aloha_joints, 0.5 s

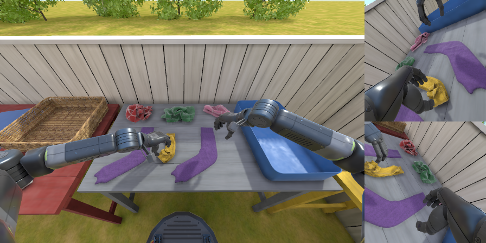R joints 66 58 -66 116 62 -63 28, 469 -193 932, 0 0 -100, 87 50 0, 50, tips 15 14 125, 21 80 125, 4 79 125, -13 80 122, -27 82 109. L joints 64 51 -83 121 44 -51 37, 420 96 859, 6 -6 -100, -74 67 -9, 49, tips 15 -14 124, 21 -79 125, 4 -79 125, -12 -80 122, -28 -82 109. Torso joints 293. Base. Head 0 43. Camera 94 -1 1386, 70 0 -71, 0 -100 0
[1.119, 0.890, -1.440, 2.116, 0.764, -0.882, 0.639, 0.51, 0.015, -0.014, 0.124, 0.021, -0.079, 0.125, 0.004, -0.079, 0.125, -0.012, -0.080, 0.122, -0.028, -0.082, 0.109, 1.144, 1.014, -1.147, 2.030, 1.077, -1.107, 0.484, 0.52, 0.015, 0.014, 0.125, 0.021, 0.080, 0.125, 0.004, 0.079, 0.125, -0.013, 0.080, 0.122, -0.027, 0.082, 0.109, 0.293, 0.000, 0.000, 0.000, -0.001, 0.751]

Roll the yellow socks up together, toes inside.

[0.948, 0.996, -1.420, 2.152, 0.540, -0.641, 0.671, 0.48, 0.015, -0.016, 0.124, 0.021, -0.077, 0.126, 0.004, -0.077, 0.125, -0.012, -0.078, 0.122, -0.028, -0.080, 0.109, 1.144, 1.014, -1.147, 2.030, 1.077, -1.107, 0.484, 0.53, 0.015, 0.014, 0.124, 0.021, 0.080, 0.125, 0.004, 0.079, 0.125, -0.013, 0.080, 0.122, -0.027, 0.082, 0.109, 0.293, 0.000, 0.000, 0.000, -0.001, 0.751]
